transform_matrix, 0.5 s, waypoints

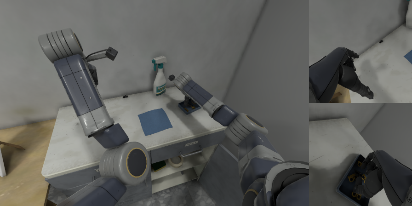R 635 -402 14, 0 0 -100, 35 -94 0, 13, tips 17 27 106, 17 67 108, 6 43 74, -10 39 65, -22 40 58. L 589 62 247, 0 0 -100, -100 0 0, 72, tips 15 12 123, 15 -106 124, 6 -43 74, -10 -40 66, -21 -39 59. Camera 115 -26 572, 71 -22 -67, -29 -96 0
right matrix: 0.938 0.345 -0.001 0.635 0.345 -0.938 0.000 -0.402 -0.001 0.000 -1.000 0.014; gripper: 0.013; thumb: 0.017 0.027 0.106; index: 0.017 0.067 0.108; middle: 0.006 0.043 0.074; ring: -0.010 0.039 0.065; little: -0.022 0.040 0.058
left matrix: 0.000 -1.000 -0.003 0.589 -1.000 0.000 0.003 0.062 -0.003 0.003 -1.000 0.247; gripper: 0.072; thumb: 0.015 0.012 0.123; index: 0.015 -0.106 0.124; middle: 0.006 -0.043 0.074; ring: -0.010 -0.040 0.066; little: -0.021 -0.039 0.059

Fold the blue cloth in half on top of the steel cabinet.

right matrix: 0.938 0.345 -0.002 0.635 0.345 -0.938 -0.001 -0.402 -0.002 0.000 -1.000 0.054; gripper: 0.014; thumb: 0.017 0.026 0.107; middle: 0.006 0.044 0.074; ring: -0.010 0.040 0.066; little: -0.021 0.039 0.059
left matrix: 0.000 -1.000 -0.002 0.589 -1.000 0.000 0.002 0.062 -0.002 0.002 -1.000 0.247; middle: 0.006 -0.043 0.075; little: -0.021 -0.039 0.060
